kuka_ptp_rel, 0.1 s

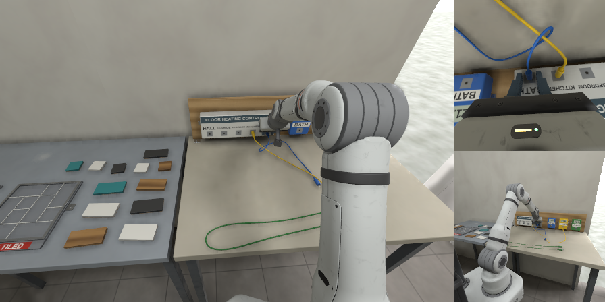R joints -13 31 92 9 20 -12, 745 170 65, 58 19 -79, -31 95 0, 29. Torso joints 367. Base. Head 14 40. Camera 6 171 558, 74 19 -64, 24 -97 0

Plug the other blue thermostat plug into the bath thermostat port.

PTP_REL {A1 -0.13, A2 -0.43, A3 0.48, A4 -1.07, A5 -0.20, A6 1.50}
